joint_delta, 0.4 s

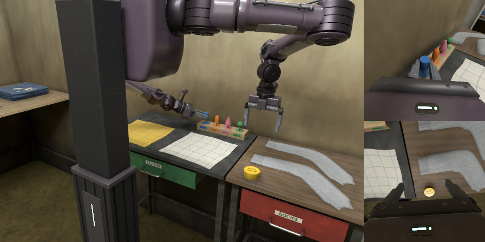R joints 82 71 -103 111 -72 -10 129, 394 -327 960, 0 0 -100, 0 -100 0, 110. L joints 34 31 -72 68 -2 14 43, 585 15 875, 56 -75 -35, -80 -59 0, 23. Torso joints 856. Base. Camera -557 -554 1327, 79 49 -36, 53 -85 1

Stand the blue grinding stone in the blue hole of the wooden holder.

L498493499486503507497477 B500500500
